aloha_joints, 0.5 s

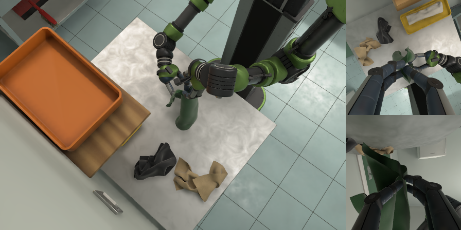R joints 8 -19 80 105 -51 141, 369 -38 977, 13 98 -18, -99 14 0, 1, tips 0 -9 146, 12 10 147, -12 9 147. L joints -21 4 126 49 -113 102, 421 0 1188, 21 -16 -97, -51 -86 3, 0, tips 0 8 144, 12 -4 146, -12 -3 146. Torso joints 842. Base. Camera 729 210 2141, -21 -19 -96, -66 75 0
[-0.361, 0.068, 2.193, 0.850, -1.977, 1.775, 0.00, 0.000, 0.008, 0.144, 0.012, -0.004, 0.146, -0.012, -0.003, 0.146, 0.131, -0.339, 1.394, 1.831, -0.889, 2.469, 0.01, 0.000, -0.009, 0.146, 0.012, 0.010, 0.147, -0.012, 0.009, 0.147, 0.842, 0.000, 0.000, 0.000]

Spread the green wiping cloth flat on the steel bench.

[-0.361, 0.068, 2.194, 0.850, -1.978, 1.775, 0.00, 0.000, -0.015, 0.131, 0.012, 0.013, 0.137, -0.012, 0.015, 0.136, 0.131, -0.340, 1.394, 1.831, -0.890, 2.469, 0.00, 0.000, 0.001, 0.144, 0.012, 0.000, 0.145, -0.012, -0.001, 0.145, 0.842, 0.000, 0.000, 0.000]
